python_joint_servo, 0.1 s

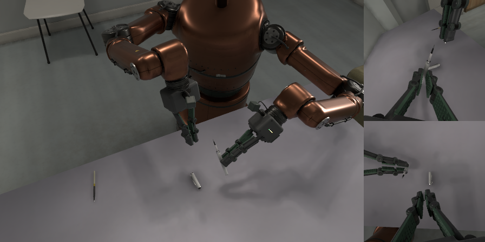R joints 119 34 -57 59 -88 92 -7, 759 86 901, 18 29 -94, 86 -51 1, 8. L joints 64 74 -18 101 -91 59 -44, 769 207 862, 63 -53 -58, -78 -35 -52, 10. Torso joints 94. Camera 1237 242 1585, -60 -23 -77, -36 93 -1
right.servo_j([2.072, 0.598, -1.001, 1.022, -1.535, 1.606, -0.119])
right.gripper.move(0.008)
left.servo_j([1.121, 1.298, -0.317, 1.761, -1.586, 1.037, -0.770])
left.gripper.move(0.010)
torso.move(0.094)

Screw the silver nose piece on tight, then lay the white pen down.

right.servo_j([2.031, 0.665, -0.925, 1.238, -1.539, 1.470, 0.018])
right.gripper.move(0.000)
left.servo_j([1.122, 1.298, -0.319, 1.761, -1.588, 1.038, -0.768])
left.gripper.move(0.000)
